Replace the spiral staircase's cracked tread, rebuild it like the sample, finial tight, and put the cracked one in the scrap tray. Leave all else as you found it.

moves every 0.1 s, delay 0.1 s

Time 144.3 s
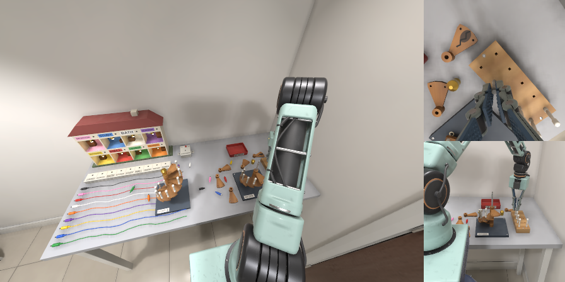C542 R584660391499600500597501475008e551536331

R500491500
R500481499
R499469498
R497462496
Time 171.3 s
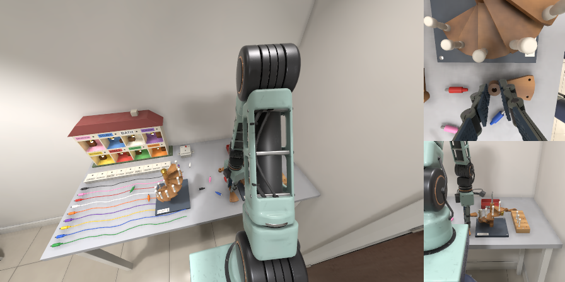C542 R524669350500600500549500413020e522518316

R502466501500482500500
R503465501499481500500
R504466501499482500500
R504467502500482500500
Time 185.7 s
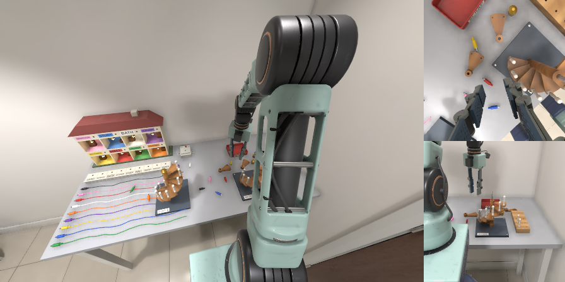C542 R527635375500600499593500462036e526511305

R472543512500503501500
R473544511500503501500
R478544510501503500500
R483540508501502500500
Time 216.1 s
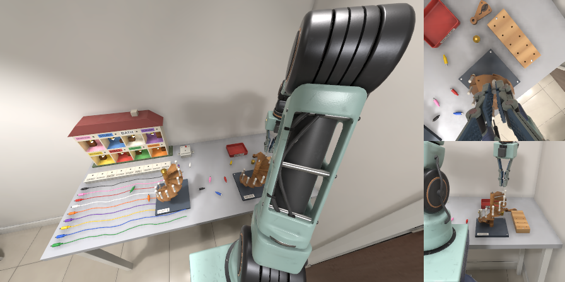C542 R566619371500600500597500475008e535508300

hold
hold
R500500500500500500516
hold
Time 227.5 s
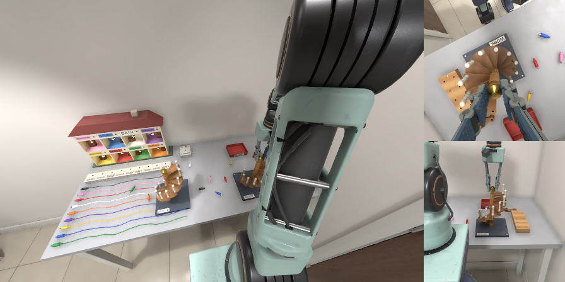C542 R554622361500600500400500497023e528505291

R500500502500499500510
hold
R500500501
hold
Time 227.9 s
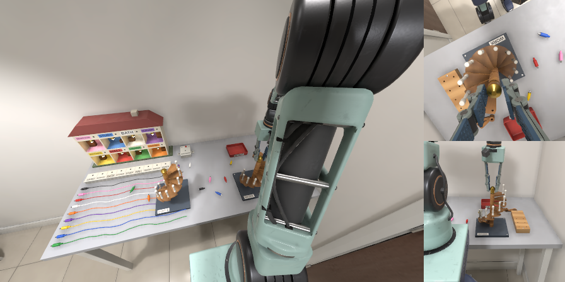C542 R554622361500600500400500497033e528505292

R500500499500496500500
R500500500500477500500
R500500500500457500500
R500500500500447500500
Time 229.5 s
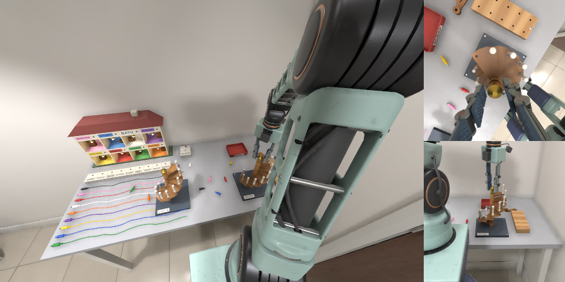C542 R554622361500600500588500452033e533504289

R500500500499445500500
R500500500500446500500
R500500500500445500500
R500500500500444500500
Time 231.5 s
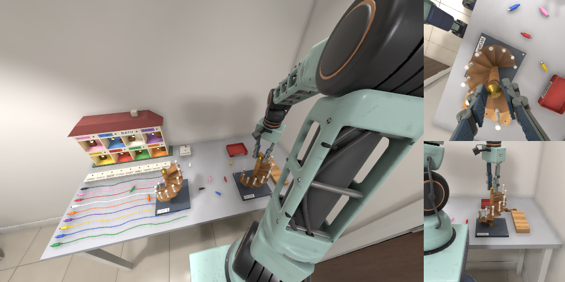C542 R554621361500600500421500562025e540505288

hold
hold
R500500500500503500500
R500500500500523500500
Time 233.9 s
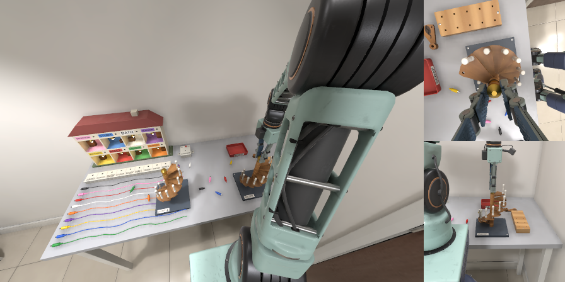C542 R554622361500600500519500402023e531504290

R500500501500555500500
R500500501500555500500
R500500500500555499500
R500500500500555499500
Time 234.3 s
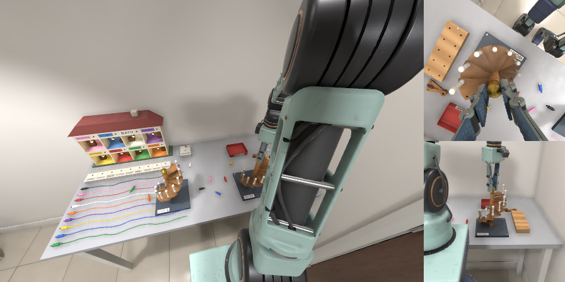C542 R554622361499600500441499419023e530505291

R500500500500553500500
R500500500500543499500
R500500500500532499500
R500500500500517500500
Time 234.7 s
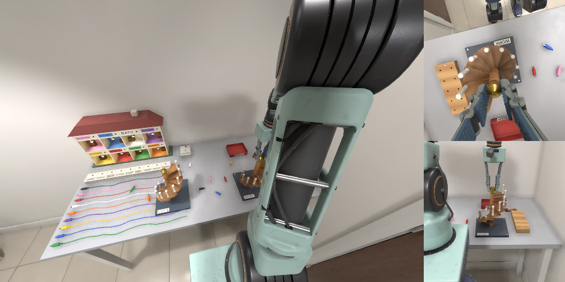C542 R554622361499600500402499481023e528505292

hold
R500500500500501499500
hold
hold
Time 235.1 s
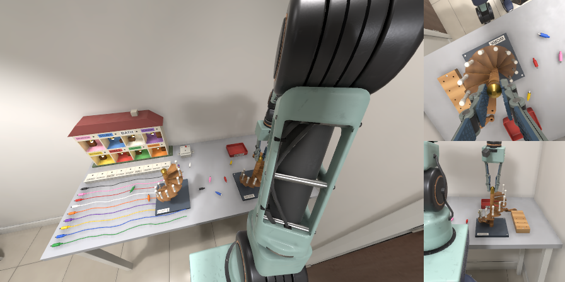C542 R554622361499600500400499497023e527505292

R500500500500500500510
hold
hold
hold
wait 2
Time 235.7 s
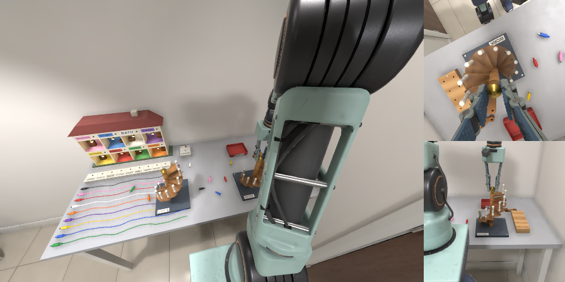C542 R554622361499600500400499497026e527505292

R500500500500496500500
R500500500500477500500
R500500500500456500500
R500500500500447500500
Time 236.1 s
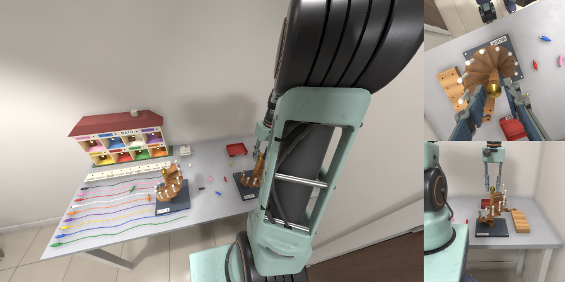C542 R554622361499600500401499483033e528505292

R500500500500445500500
R500500500500445500500
R500500500500445500500
R500499500500445500500e508499497
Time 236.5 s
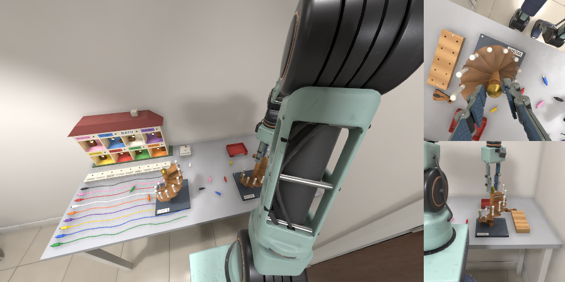C542 R554622361500600500444500417033e529505291

R500499500500445500500
R501500500500445500500
R499500500500445501500
R500500500500445500500
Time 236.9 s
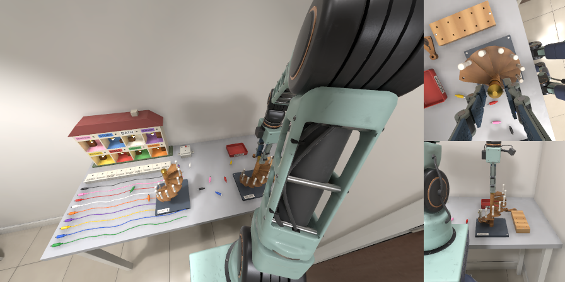C542 R554622361500600500524500403033e532504290

R501500500500445500500
R500500500499444500500
R500500500499444500500
R500500500500445500500
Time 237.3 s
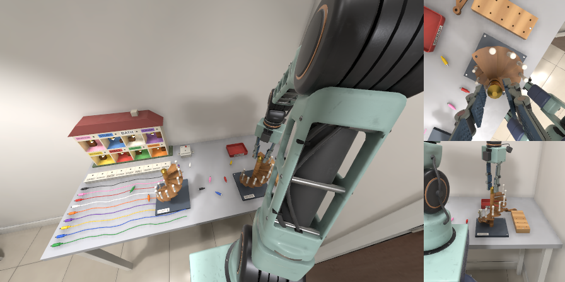C542 R554622361500600500588500452033e534504290

R500500500500445500500
R500500500500446500500
R500500500500445500500
R500500499500445500500
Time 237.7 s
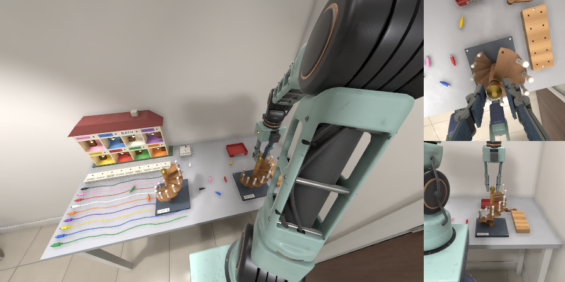C542 R554622361500600500595500532033e535504289

R500500500500445500500
R500500500500445500500
R500500500500444500500
R500499500500445500500
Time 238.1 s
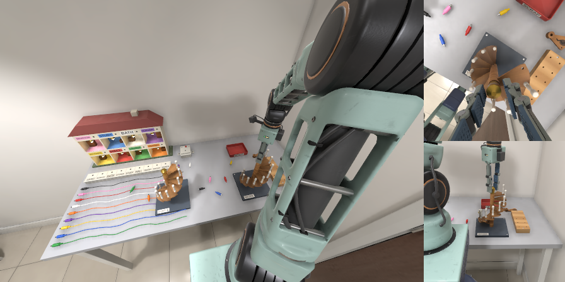C542 R554622361500600500541500591033e537504288

R500500500500445500500
R500500500500445500500
R500500500500447500500
R500500500500456499500
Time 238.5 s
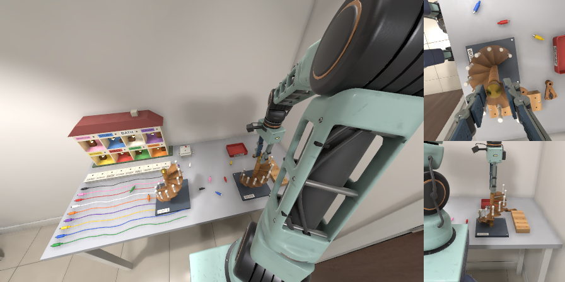C542 R554622361499600500461500592033e538504288

R500500500500468499500
R500500500500483500500
R500500500500494500500
R500500500
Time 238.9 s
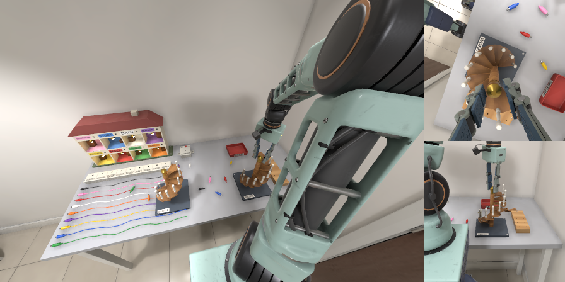C542 R554621361500600500422500562033e539504288

R500500500500500500467
hold
R500500500
hold
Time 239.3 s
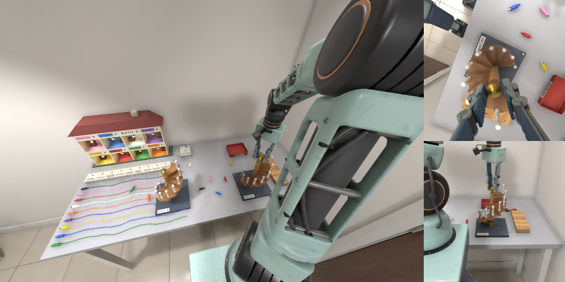C542 R554621361500600500421500561024e539505288

hold
hold
R500500500500504500500
R500500500500523500500
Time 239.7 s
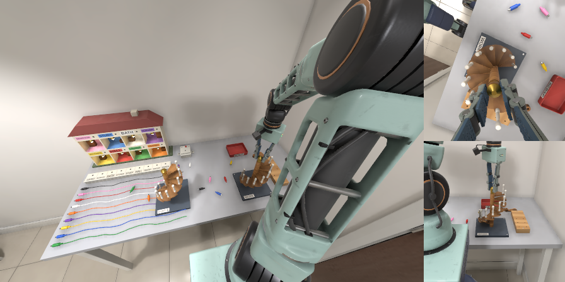C542 R554621361500600500421500562023e539505288

R500500500500544500500
R499500500500553500500
R499500500500554500500
R499500500500556500500
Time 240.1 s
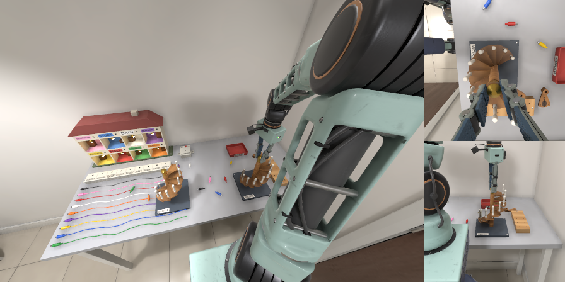C542 R554622361500600500464500593023e538504288

R499500501501556500500
R499500501501555500500
R499500501501555500500
R499500501501556500500
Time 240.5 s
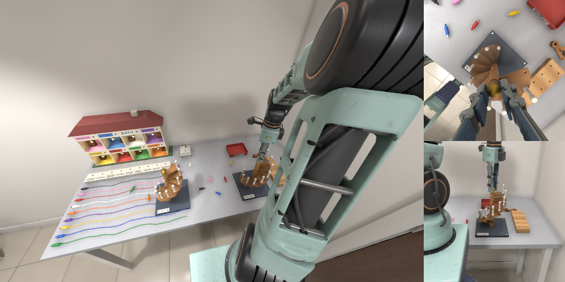C542 R554622361500600499544501590023e536504289

R499500501501555500500
R499500501501555500500
R500500502501554499500
R500500502501556499500
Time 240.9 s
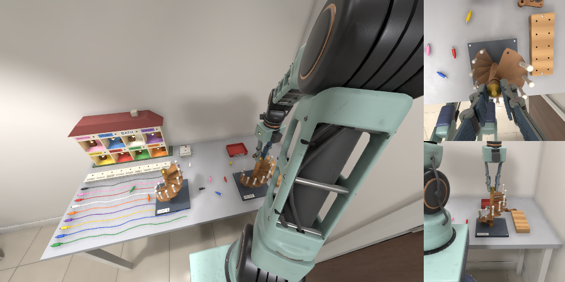C542 R554622360499600499596501528023e534504289

R500500502501556499500
R500500502500555499500
R500500502500555499500e500500500
R500500501501555499500
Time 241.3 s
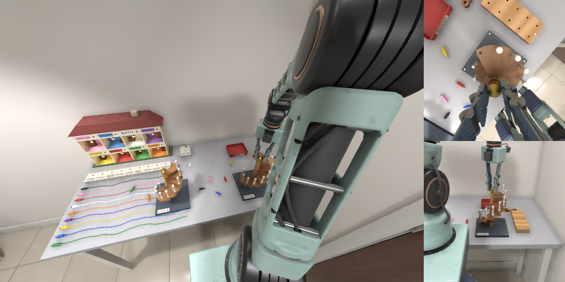C542 R554622361499600499586500448023e533504290

R501500501501556499500
R501500501500555500500
R501500501500556500500
R501500501500555500500
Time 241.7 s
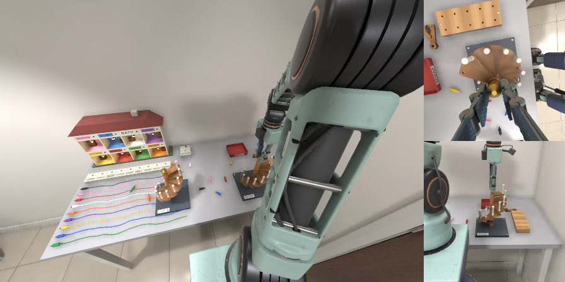C542 R554622361500600500520500402023e532504290

R501500501500555500500
R501500501500556499500
R501500500500555499500
R501500500500555500500
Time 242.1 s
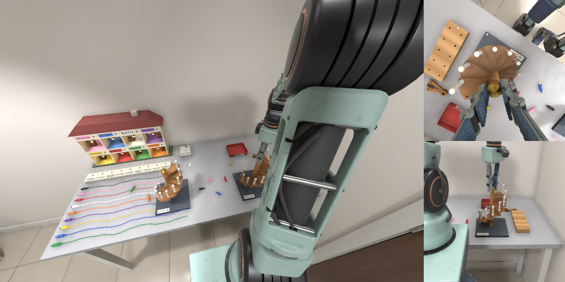C542 R554622361500600500441499419023e530505291

R500500500500554500500
R500500500500545499500
R500500500500531499500
R500500500500517500500
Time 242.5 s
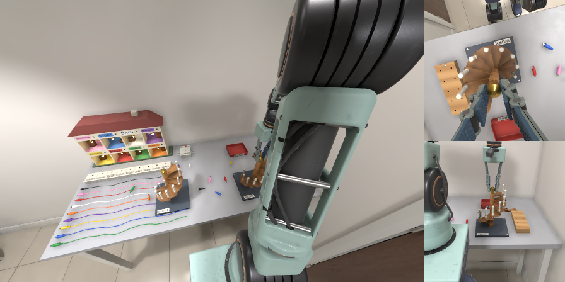C542 R554622361499600500402499482023e528505291

hold
hold
R500500500500499499510
hold
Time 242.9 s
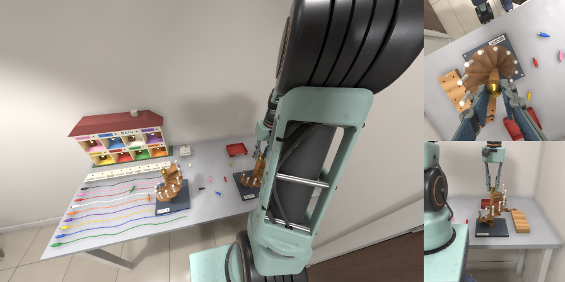C542 R554622361499600500400499497023e528505292

R500500500500500500500
hold
R500500500500496500500
R500500500500477500500
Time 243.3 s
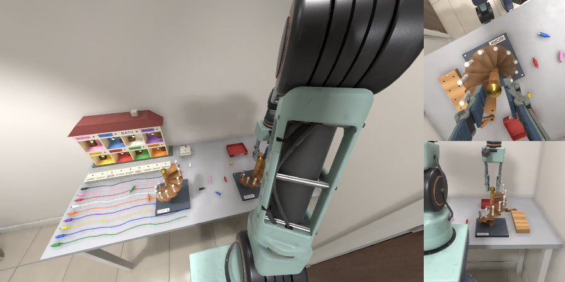C542 R554622361500600500400500497033e528505292

R500500500500456500500
R500500500500446500500
R500500500500445500500
R500500500500445500500
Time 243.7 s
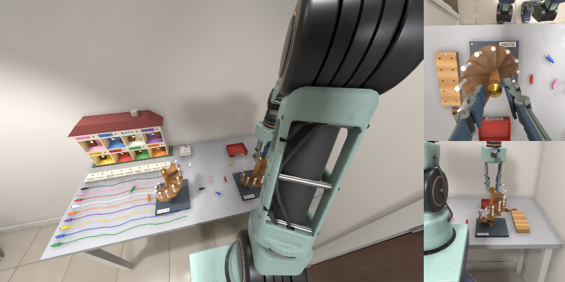C542 R554622361500600500416500446033e529505291

R500500499500445500500
R500500500500445500500
R500499500500446500500
R500499500500444500500
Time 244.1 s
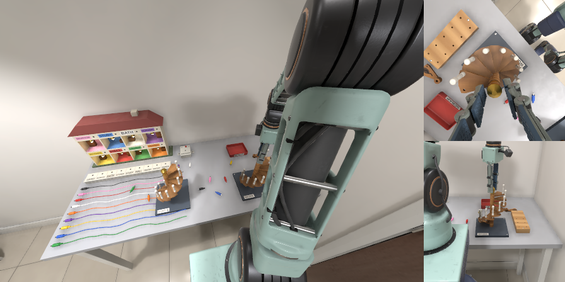C542 R554622361500600500482500402033e531504290

R500500500499445500500
R500500500499445500500
R500500500500445500500
R500500500500445500500
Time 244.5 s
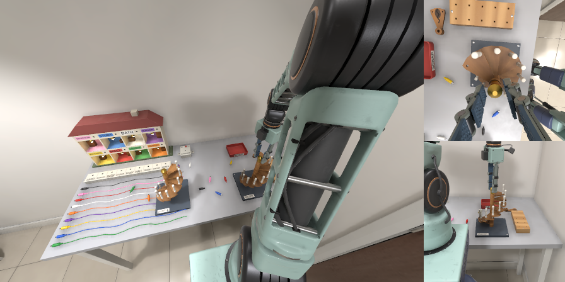C542 R554622361500600500561500421033e532504290

R500500500500444500500
R500500500499444500500
R500500500499446500500
R500500500500446500500
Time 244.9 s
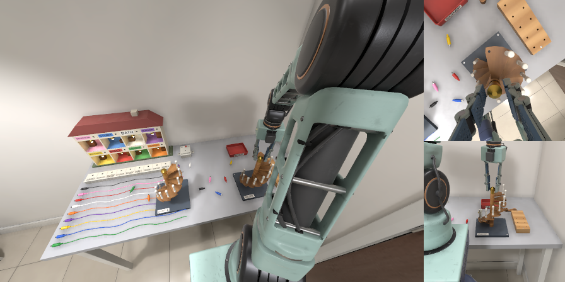C542 R554621361500600500600500492033e534504289

R500500500500445500500
R501500500500444500500
R500500500500444500500
R500500500500445500500
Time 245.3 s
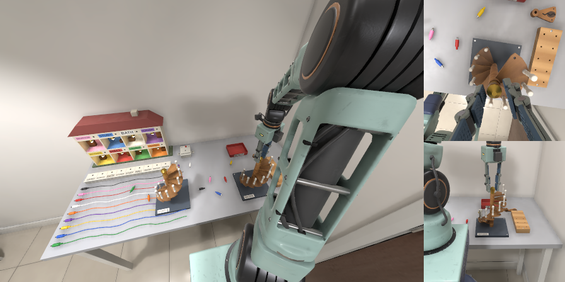C542 R554621361500600500574500567033e535504289

R500500500499445500500e507501498
R500500500499445500500
R500500500500445500500
R500499500500446500500
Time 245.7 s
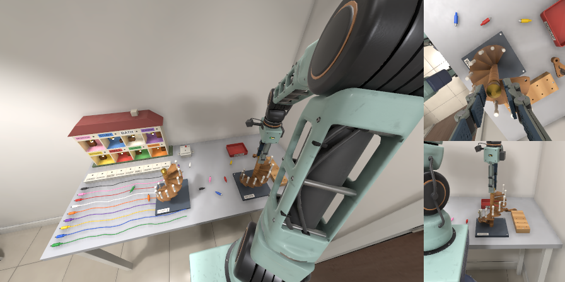C542 R554621361500600499500501600033e538504288

R500500500500447500500
R500500500500456500500
R500500500500469500500
R500500500500483500500
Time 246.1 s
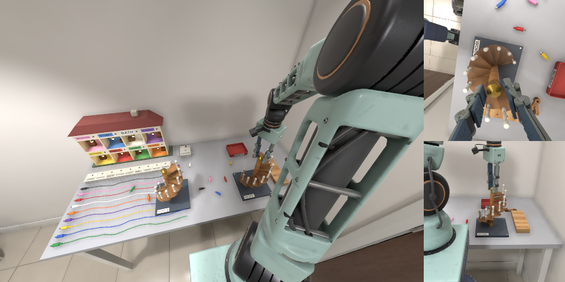C542 R554621361500600500432500573033e539504288

hold
hold
R500500500500500500467
hold
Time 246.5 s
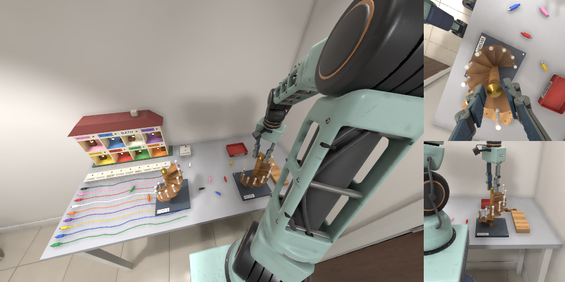C542 R554621361500600500421500562033e539505288

hold
hold
hold
hold
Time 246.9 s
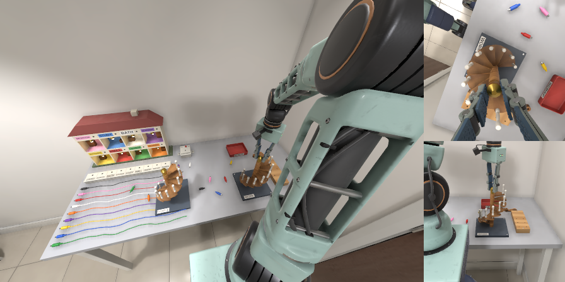C542 R554621361500600500421500562024e539505288

R500500500500504500500
R500500500500523500500
R500500500500544500500
R500500500500553500500
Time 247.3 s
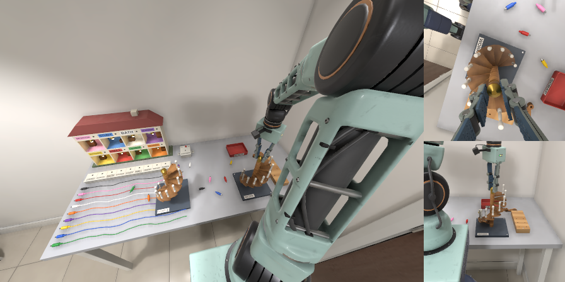C542 R554621361500600500431500572023e539505288

R499500500500555500500
R499500500501555500500
R499500501501555500500
R499500501500555500500
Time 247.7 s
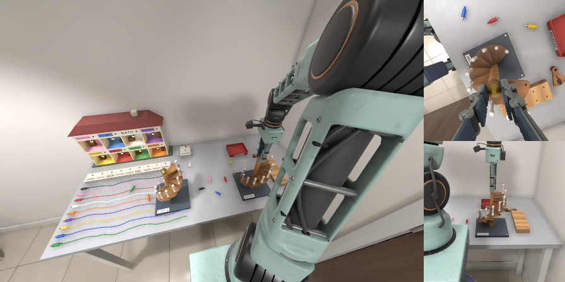C542 R554621361500600500505500600023e537504288

R499500501500556500500
R499500501501556500500
R499500501501555500500
R500500501501555500500
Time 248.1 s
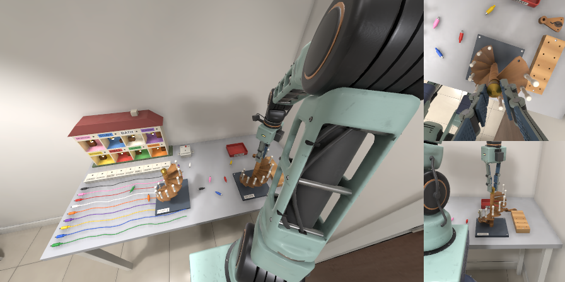C542 R554621361500600500577500564023e535504289

R500500502501555500500
R500500502501556500500
R500500502501555500500
R500500502500555499500
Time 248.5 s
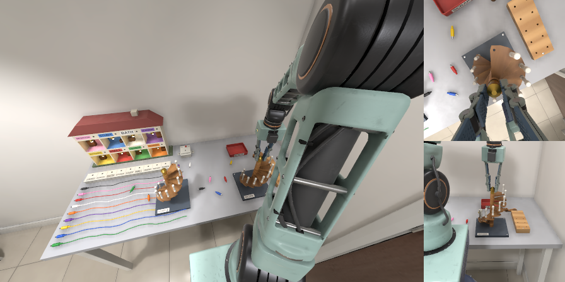C542 R554621361499600500599500487023e534504289

R500500502500555499500
R500500501501556499500
R501500501501555499500
R501500501500555500500
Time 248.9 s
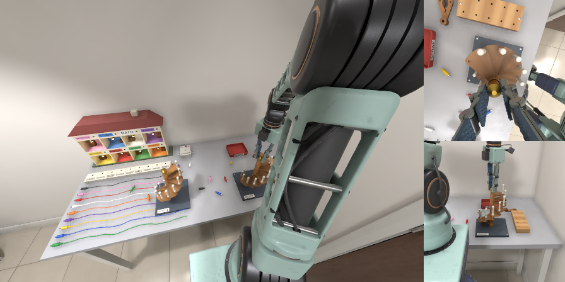C542 R554621361500600500557500418023e532504290

R501500501500556500500
R501500501500555500500
R501500501500555499500
R501500501500555499500
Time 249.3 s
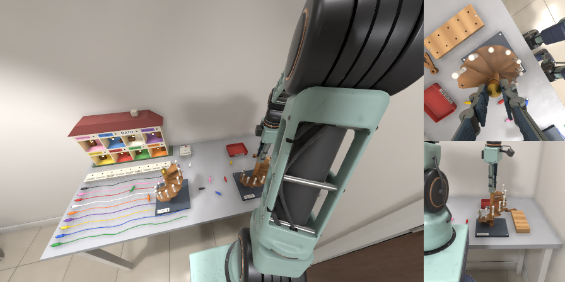C542 R554621361499600500479499402023e530504291

R501500500500556500500
R501500500501556500500e499499500
R500500500500553499500
R500500500500543499500
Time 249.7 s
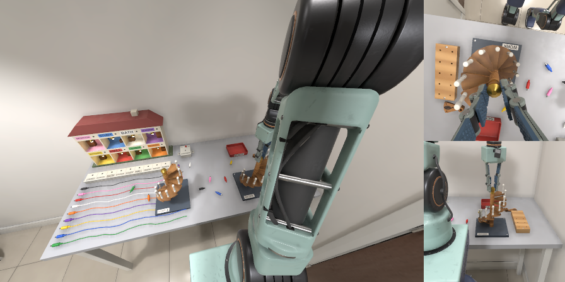C542 R554622361499600500413499450023e529505291

R500500500500531500500
R500500500500517500500
hold
hold
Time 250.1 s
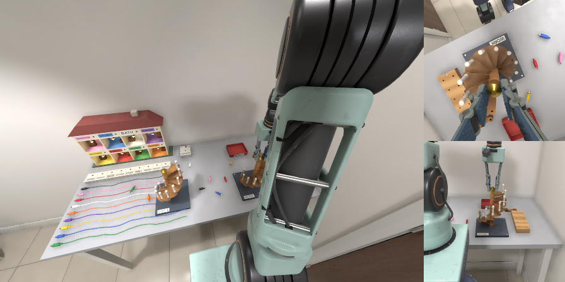C542 R554622361499600500400499496023e528505292

R500500500500500500510
hold
hold
hold
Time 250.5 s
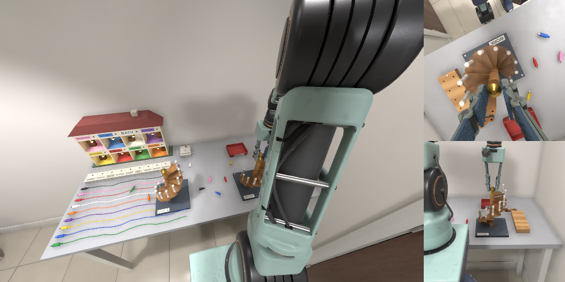C542 R554622361499600500400499497030e528505292

R500500500500496500500
R500500500500477500500
R500500500500457500500
R500500500500447500500
